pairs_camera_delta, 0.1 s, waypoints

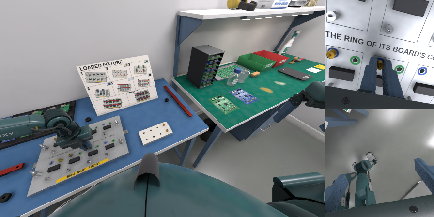R 420 42 328, 0 70 71, 96 21 -21, 110. L -360 184 518, 0 70 71, 90 -31 30, 11. Base. Camera 532, 0 -70 -72

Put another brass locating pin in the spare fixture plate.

R: position x=-1 y=+0 z=+0 rotation rx=+0.5 ry=-0.4 rz=+0.3 | L: position x=+0 y=+3 z=+3 rotation rx=-0.4 ry=+0.0 rz=+0.0 grip=-11 | base forward=+0 left=+0 turn_left=+0.0
